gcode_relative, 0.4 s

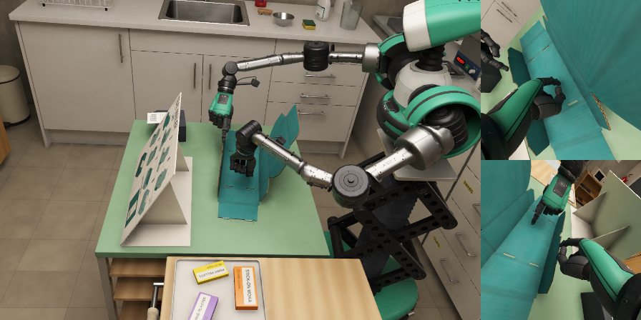R 629 -103 884, -1 3 -100, 16 99 2, 0, tips 33 78 95, 30 109 122, 5 40 64, -9 37 59, -22 37 55. L 535 118 833, -2 33 -94, -9 94 33, 0, tips 33 -78 95, 29 -116 119, 5 -40 64, -10 -38 58, -22 -38 55. Base. Camera 572 1133 1683, -1 -80 -60, -99 -5 9

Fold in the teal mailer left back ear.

T1 G91 G1 X-16.7 Y-60.2 Z9.3 A3.3 B-0.5 C1.7 S0.5
T1 M100 (index) -0.6 0.9 -0.5
T2 M100 (index) 0.0 2.8 0.8
